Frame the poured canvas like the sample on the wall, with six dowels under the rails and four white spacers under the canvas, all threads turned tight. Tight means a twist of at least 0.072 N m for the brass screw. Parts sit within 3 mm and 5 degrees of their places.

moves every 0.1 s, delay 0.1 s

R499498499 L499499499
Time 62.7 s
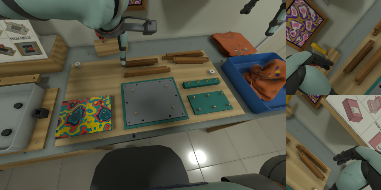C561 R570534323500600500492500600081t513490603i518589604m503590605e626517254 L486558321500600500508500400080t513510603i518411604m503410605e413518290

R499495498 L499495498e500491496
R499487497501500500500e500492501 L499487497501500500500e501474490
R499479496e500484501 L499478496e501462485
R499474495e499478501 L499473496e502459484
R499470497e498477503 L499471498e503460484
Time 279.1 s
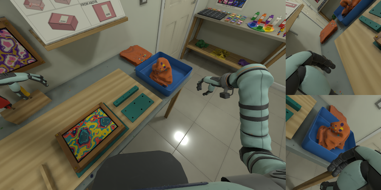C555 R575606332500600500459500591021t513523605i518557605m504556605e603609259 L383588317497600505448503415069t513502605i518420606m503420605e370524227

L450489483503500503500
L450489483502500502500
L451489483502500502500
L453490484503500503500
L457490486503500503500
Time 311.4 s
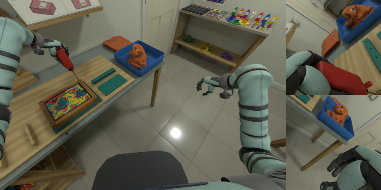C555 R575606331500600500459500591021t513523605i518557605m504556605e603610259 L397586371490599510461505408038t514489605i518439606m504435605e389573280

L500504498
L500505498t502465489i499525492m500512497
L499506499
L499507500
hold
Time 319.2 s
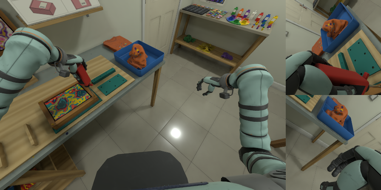C555 R575606332500600500459500591021t513523605i518557605m504556605e603610259 L430585340478597505461496408034t526487604i515439606m503440604e383575272

L500500500
hold
L500499499
L500499499
hold
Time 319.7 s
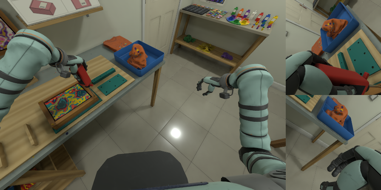C555 R575606332500600500459500591021t513523605i518557605m504556605e603610259 L430586341478597505461496408034t526487604i515439606m503440604e383576271

hold
L501498499t498480496i501516496m500504499
L501501499t498469491i501523493m500507498
L500503498t499467489i501524492m501508498
L500505498t498466488i502526491m501509497
L499506499
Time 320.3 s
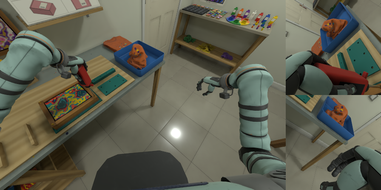C555 R575606332500600500459500591021t513523605i518557605m504556605e602610259 L430587341478597506461497408030t531484603i515439606m503442603e383576272

L499506500t493468490
L498507500
L498507500
Lt486467489i501526491m501506499
hold
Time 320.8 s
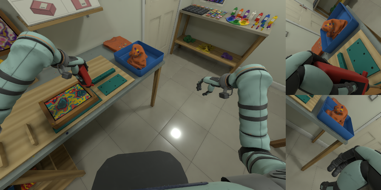C555 R575606332500600500459500591021t513523605i518557605m504556605e602610260 L430587341478597506461497408032t529485604i516439606m503442604e383577272

hold
Lt493465488m500508497
L498507499
Lt498464488
hold
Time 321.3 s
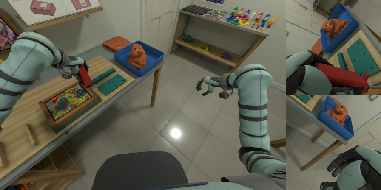C555 R575606332500600500459500591021t513523605i518557605m504556605e602610260 L430588341478597506461497408034t524486604i517439606m503441604e383577272

Lt498464488
hold
L498507499
hold
hold
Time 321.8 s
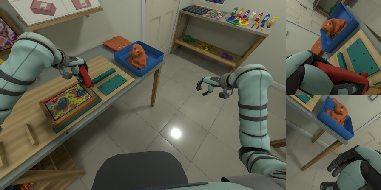C555 R575606332500600500459500591021t513523605i518557605m504556605e602610260 L430588341478597506461497408031t531485603i516440606m503443603e383577272

hold
hold
L498507500
hold
Lt487466489m501506499
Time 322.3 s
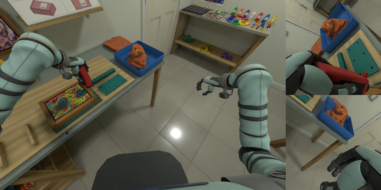C555 R575606332500600500459500591021t513523605i518557605m504556605e602610260 L430588342478597506461497408031t531485603i516440606m503443603e383577272

hold
hold
hold
L498507499t492465488
Lt484469491m500505498
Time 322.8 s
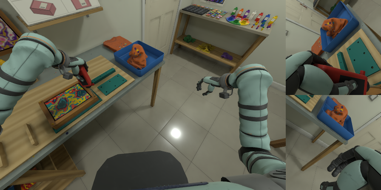C555 R575606332500600500459500591021t513523605i518557605m504556605e602610260 L430588342478597505463497407028t535482602i514439606m504444604e383577272

hold
hold
hold
L499502499
L499498499499500500500
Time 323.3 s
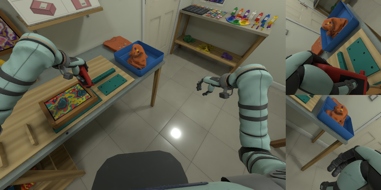C555 R575606332500600500459500591021t513523605i518557605m504556605e602610260 L430588341478597505463496407028t535482602i514439606m503444604e383577272

L499496499500497500500
L499495499501495501500
L499495498500493501500
L499494498500491500500
L500494499500490500500
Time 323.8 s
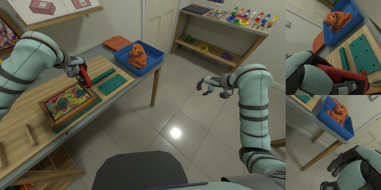C555 R575606331500600500459500591021t513523605i518557605m504556605e603610259 L429587341477597501478496403030t531484603i516438606m503443604e383574273

L500495499501490500500t488468490
L500495499501490500500
L500494499500490500500t491467489
L500494499500490500500
L501495499500491500500t495466488
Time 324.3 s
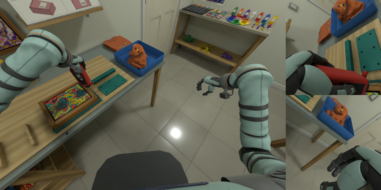C555 R575606331500600500459500591021t513523605i518557605m504556605e603610259 L429586341477597497496496400033t527485604i517438606m503441605e384569276

L501493499500494500500
L500492499500497500500t497466488e503498504
L500493499
Lt498466488
hold
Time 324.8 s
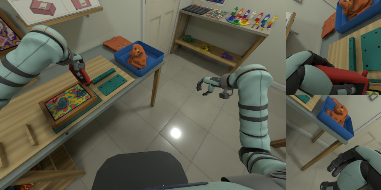C555 R575606332500600500459500591021t513523605i518557605m504556605e602610259 L429584341477597496502496400032t529485604i517438606m504442604e385568277

Lt498466487
L499498497t497469490i500525492m500506498
L492498490500502500500t496473492i500523493m500504498
L483497481500505500500t495476494i500521494m500503499
L473497470500508499500t494478495i500519495m500502499
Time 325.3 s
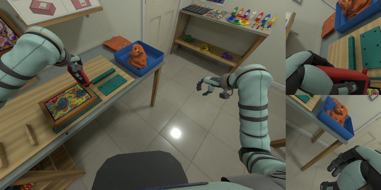C555 R575606331500600500459500591021t513523605i518557605m504556605e602610258 L424584335477597497496496400031t532484603i516438606m503442604e380568272

L466497462500510499500t493480496i500518495e472503450
L463497459500511500500t492481497i500518496e473504442
L463497459500511500500t492482497i500517496m500502500e478503439
L464498459500511500500e485506438
L464498460500511501500i501515496m500502499e494515442
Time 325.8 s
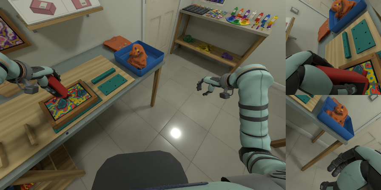C555 R575606332500600500459500591021t513523605i518557605m504556605e603610259 L407584316478598503477498403033t528485604i515438606m503441605e368570241

L464497460499511501500t495482496m500502499e501522448
L465497461499510500500
L472500469499507500500t495482497
L481501478499505501500i501515497
L490500488
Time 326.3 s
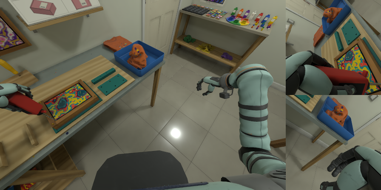C555 R575606332500600500459500591021t513523605i518557605m504556605e603610260 L390584299479597506462498408034t527486604i516438606m503441605e371581219

L497499496
L501499499500500500500
L501498499
hold
hold
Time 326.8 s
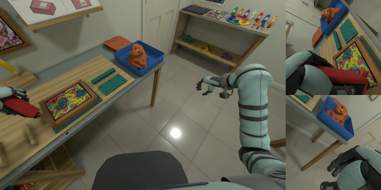C555 R575606332500600500459500591021t513523605i518557605m504556605e603610259 L389584298478597506461497408034t526486604i516438606m503440605e371582218

L502498499500500502500
L504498499500500504500
L504498499501500504500
L503498498501500503500
hold
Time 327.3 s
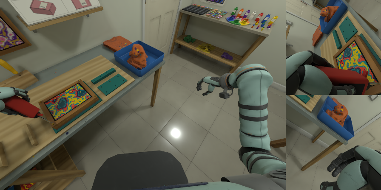C555 R575606332500600500459500591021t513523605i518557605m504556605e603610259 L390585298473596507461496408034t526486604i516438606m503440605e371581218

hold
hold
L500498498
L499499496
hold
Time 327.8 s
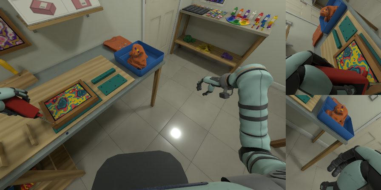C555 R575606332500600500459500591021t513523605i518557605m504556605e603610259 L390585298473596507461496408034t526486604i516438606m503440605e372582217

L501499499
L501499500
L500499500
L500499500
L500500500
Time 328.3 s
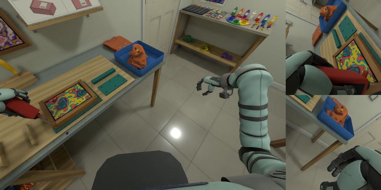C555 R575606332500600500459500591021t513523605i518557605m504556605e603610259 L389586298473596507461496408034t526486604i516438606m503440605e372582217

hold
L501499499
hold
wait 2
Lt498478495i500518496m499504499
L501501499t501468489i501525492m500507498
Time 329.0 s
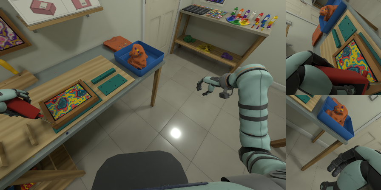C555 R575606332500600500459500591021t513523605i518557605m504556605e603610259 L389586298473596507461496408034t526486604i516438606m503440605e372583217

L501503499t501465487i501526491m500508497
L500504499t500465487i501527491
L500504499t497467488i501527491m500506498
L499504499t494469490
L498505499
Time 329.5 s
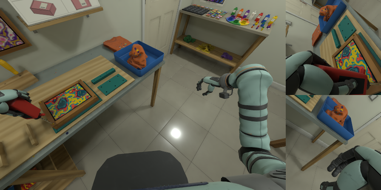C555 R575606332500600500459500591021t513523605i518557605m504556605e602610260 L390587298473596507461496408026t536480601i513439606m502444603e372584217

Lt490472491
L499505500
hold
L498505500
hold
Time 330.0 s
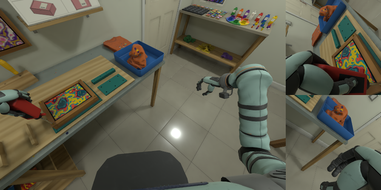C555 R575606332500600500459500591021t513523605i518557605m504556605e602610260 L390587298473596507461496408026t537480601i513439606m502444603e372584217

L497506499t488472491
hold
Lt482471492i504528491m502505499
L498506500
hold
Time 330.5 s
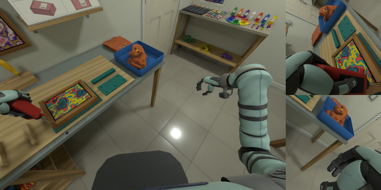C555 R575606332500600500459500591021t513523605i518557605m504556605e602610260 L389587298473596507461496408029t533483603i517438606m503443604e372584217

Lt488466489
hold
hold
hold
hold
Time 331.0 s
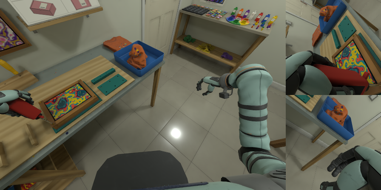C555 R575606332500600500459500591021t513523605i518557605m504556605e602610260 L390588298474596508461497408034t523486605i521439606m504440605e372585217

L497506499
hold
hold
L497506499
hold
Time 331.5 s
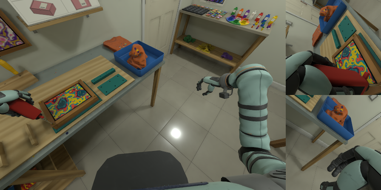C555 R575606332500600500459500591021t513523605i518557605m504556605e602610260 L390588298474596508461497408034t523487605i521439606m504440605e372585217

hold
Lt495464487m500510497
L498506499
hold
hold
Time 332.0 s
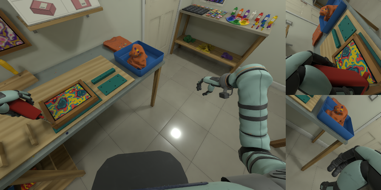C555 R575606332500600500459500591021t513523605i518557605m504556605e602610260 L389588298473596508462497408034t522487605i520439606m504441604e372585217

hold
hold
hold
hold
hold
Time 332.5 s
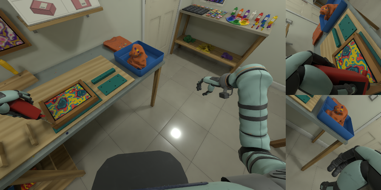C555 R575606332500600500459500591021t513523605i518557605m504556605e602610260 L389588298473596507463497407030t532485603i518439606m504444604e372585217

hold
hold
hold
hold
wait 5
L498506500
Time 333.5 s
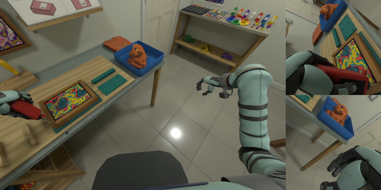C555 R575606332500600500459500591021t513523605i518557605m504556605e602610260 L389588298473596507463497407030t532485603i519439606m504444604e372585217

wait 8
L498507499
L498506499
hold
hold
hold
hold
hold
hold
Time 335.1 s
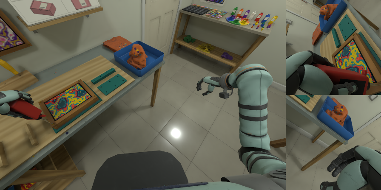C555 R575606332500600500459500591021t513523605i518557605m504556605e602610260 L389588299473596507463497407030t532485603i519439606m504444604e372585217

L498507500
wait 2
L498502499499501500500
L498497499499499500500
L498496500500497500500
L499495499500495501500
L500494498500493501500
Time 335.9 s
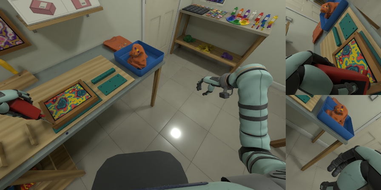C555 R575606332500600500459500591021t513523605i518557605m504556605e603610259 L390587298473596505468496405032t531485603i520439606m504443604e372582216

L501494499500491500500
L502494499500490500500t490465489i497528490
L502494499500490500500e495490502
L501495499500489500500e496489504
L501495499499489500500t495464488
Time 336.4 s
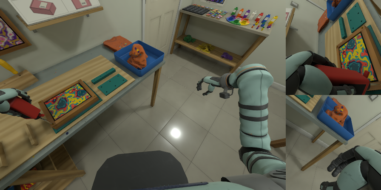C555 R575606332500600500459500591021t513523605i518557605m504556605e603610259 L389587298472596501486497401034t524487604i521439606m504441605e370577217

L501496499499490500500t499463487i496527490m500510496
L501495500500492500500
L501493500500494500500t501463487
L501492499
L501493498500499500500
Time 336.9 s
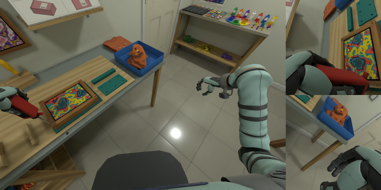C555 R575606332500600500459500591021t513523605i518557605m504556605e603610259 L389585298472596495501496400033t527486604i517439606m504442604e367570218

hold
L501498499
hold
L499498501t495468489i500526491m500507497
L492497507500503500500t495472492i500523493m500506498
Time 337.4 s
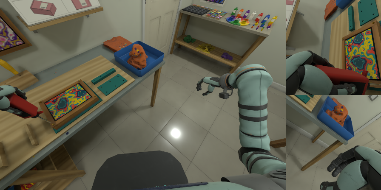C555 R575606332500600500459500591021t513523605i518557605m504556605e603610259 L389584299472596495502496400031t530485604i516439606m503443604e367569219

L483497515500506500500t495475494i501521494m500504499
L473497524500510501500t494477495i501520495e503517516
L466497531501513501500t494478495i501519495m500503499e504518522
L463497535501514501500t494479496i500518495e504514527
L463496535500514501500t495480496m500503499e504509531
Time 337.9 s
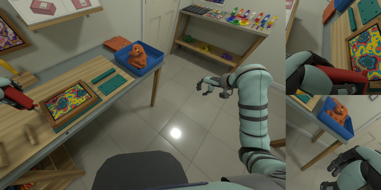C555 R575606332500600500459500591021t513523605i518557605m504556605e603610259 L376584311472596500485496401032t529486604i517439606m503442604e369576228

L463496534500514501500t495480496
L465496532501513501500t495480496i501517496
L473498525501510501500m500502499
L482500517501507501500t495481496
L491499508
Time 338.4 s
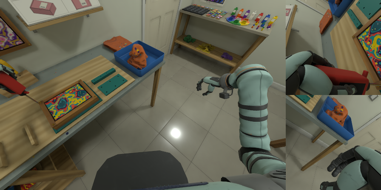C555 R575606332500600500459500591021t513523605i518557605m504556605e603610259 L358584328472596506463495407033t528486604i517438606m503442604e371576243

L498497502501501501500
Li499517496
hold
hold
hold
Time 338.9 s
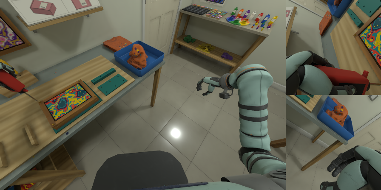C555 R575606332500600500459500591021t513523605i518557605m504556605e603610259 L356584330472596507461496408033t527486604i516438606m502441604e371576244

L503499498
L505499497
L504499497
L502499499
L501499500
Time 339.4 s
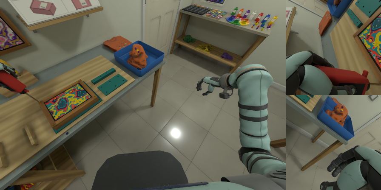C555 R575606332500600500459500591021t513523605i518557605m504556605e603610259 L357585329472596507461496408033t527486604i516438606m502441604e371577244

L501499500
L501499500
L501499499
L501499499
hold
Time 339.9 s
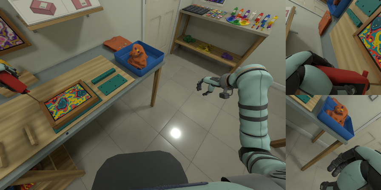C555 R575606332500600500459500591021t513523605i518557605m504556605e603610259 L357586329472596507461496408033t527486604i516438606m502441604e371578244

hold
hold
hold
L501499499t498472492i501522493m500506498
L501502499t498465488i500527491m500508497
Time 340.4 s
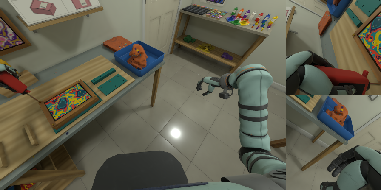C555 R575606332500600500459500591021t513523605i518557605m504556605e603610259 L357587330472596507461496408033t527486604i516438606m502441604e371578244

L501504499
L501505499
L500505499
L499506500
L498507500t491470491i505527491
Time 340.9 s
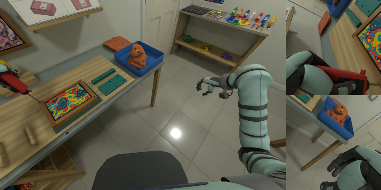C555 R575606332500600500459500591021t513523605i518557605m504556605e602610260 L357587330472596507461496408028t533482602i512439606m501444603e371578245

hold
L497507499
L497508499t489469490i502528490m501505499
hold
hold
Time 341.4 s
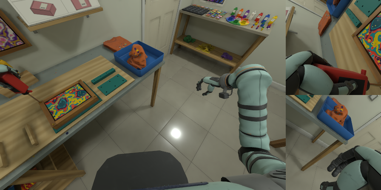C554 R575606332499600500459500591021t513523605i518557605m504556605e601610260 L357588330472596507462496408028t533482602i512439606m502444603e371579245

hold
L497508500t485469490m502505498
hold
hold
hold
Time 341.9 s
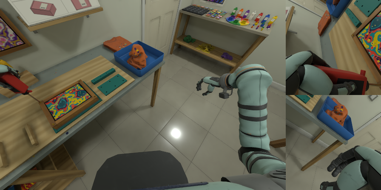C554 R575606332500600500459500591021t513523605i518557605m504556605e602610260 L357588330472596507462496408030t528484603i512439606m502442604e371579245

hold
L498507499
L498508499
hold
hold
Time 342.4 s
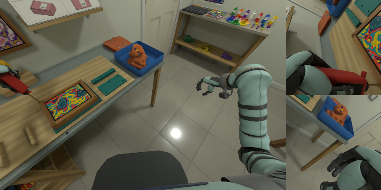C554 R575606332500600500459500591021t513523605i518557605m504556605e602610260 L357588330472596507462496408032t525485604i512439606m502442604e371579245

hold
hold
hold
Lt495466489i505527491m502508498
L498508499
